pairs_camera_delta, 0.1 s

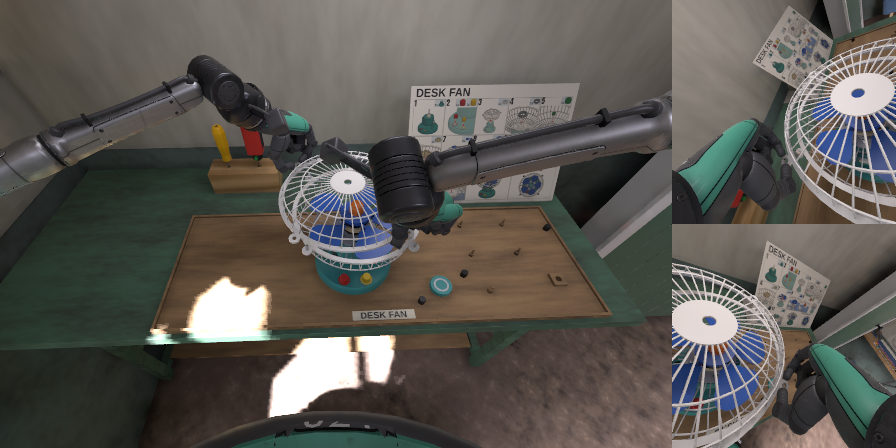R 117 19 476, 0 64 77, 67 -57 48, 5, tips 17 32 106, 18 60 108, 6 45 62, -10 43 56, -22 42 51. L -79 -116 588, 0 65 76, -69 56 -47, 5, tips 18 -32 107, 18 -59 109, 6 -44 63, -10 -43 56, -22 -42 52. Base. Head 0 49. Camera 1428, 0 -64 -77

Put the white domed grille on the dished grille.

R: position x=+15 y=+5 z=+6 rotation rx=+0.0 ry=+0.2 rz=-0.1 grip=-5 thumb thumb_x=+1 thumb_y=+6 thumb_z=-3 index index_x=+1 index_y=-7 index_z=-3 middle middle_x=+0 middle_y=+0 middle_z=+0 ring ring_x=+0 ring_y=+0 ring_z=+0 little little_x=+0 little_y=+0 little_z=+0 | L: position x=+15 y=+5 z=+6 rotation rx=+0.2 ry=+0.1 rz=-0.1 grip=-5 thumb thumb_x=+1 thumb_y=-7 thumb_z=-3 index index_x=+1 index_y=+7 index_z=-3 middle middle_x=+0 middle_y=+0 middle_z=+0 ring ring_x=+0 ring_y=+0 ring_z=+0 little little_x=+0 little_y=+0 little_z=+0 | base forward=+0 left=+0 turn_left=+0.0
